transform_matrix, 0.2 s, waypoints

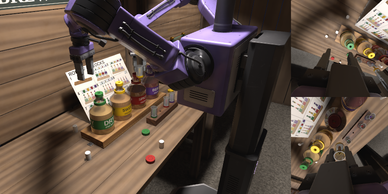R 435 -19 294, 0 0 -100, -64 -77 0, 34. L 490 268 345, 0 0 -100, 26 -97 0, 56. Base. Camera -190 795 671, 52 -72 -46, -81 -58 -1
right matrix: 0.770 -0.638 -0.005 0.435 -0.638 -0.770 -0.002 -0.019 -0.002 0.005 -1.000 0.294; gripper: 0.034
left matrix: 0.966 0.259 -0.001 0.490 0.259 -0.966 -0.003 0.268 -0.002 0.003 -1.000 0.345; gripper: 0.056
base: 0.000 0.000 0.000

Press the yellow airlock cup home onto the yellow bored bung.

right matrix: 0.771 -0.637 -0.003 0.470 -0.637 -0.771 -0.001 0.021 -0.002 0.003 -1.000 0.344; gripper: 0.000
left matrix: 0.966 0.258 -0.002 0.490 0.258 -0.966 -0.001 0.268 -0.002 0.000 -1.000 0.346
